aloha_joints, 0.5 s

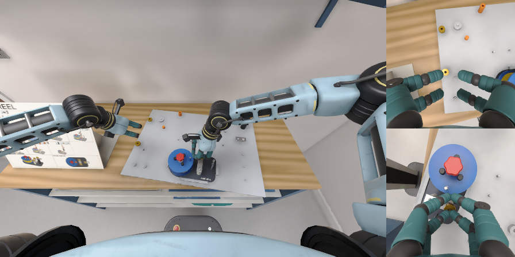R joints 108 29 -120 115 -76 50 -117, 379 -20 99, -6 26 -96, 97 22 0, 0, tips 19 -6 131, 19 7 130, -19 4 130, -19 -8 130. L joints 99 79 -106 128 -109 63 -51, 464 265 145, 41 -11 -90, -25 -97 0, 21, tips 19 18 109, 19 -18 109, -19 -19 109, -19 19 109. Torso joints 748. Base. Head 0 52. Camera 130 1 582, 62 0 -78, 0 -100 0
[1.732, 1.371, -1.851, 2.235, -1.901, 1.098, -0.883, 0.18, 0.019, 0.018, 0.109, 0.019, -0.018, 0.109, -0.019, -0.019, 0.109, -0.019, 0.019, 0.109, 1.882, 0.500, -2.094, 1.999, -1.332, 0.879, -2.034, 0.00, 0.019, -0.006, 0.131, 0.019, 0.007, 0.130, -0.019, 0.004, 0.130, -0.019, -0.008, 0.130, 0.748, 0.000, 0.000, 0.000, 0.001, 0.899]

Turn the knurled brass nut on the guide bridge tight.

[1.730, 1.368, -1.852, 2.231, -1.902, 1.095, -0.883, 0.18, 0.019, 0.018, 0.109, 0.019, -0.019, 0.109, -0.019, -0.019, 0.109, -0.019, 0.018, 0.109, 2.010, 0.368, -2.203, 2.130, -1.733, 0.858, -0.359, 0.00, 0.019, -0.003, 0.130, 0.019, 0.003, 0.129, -0.019, 0.001, 0.129, -0.019, -0.006, 0.130, 0.749, 0.000, 0.000, 0.000, 0.001, 0.899]
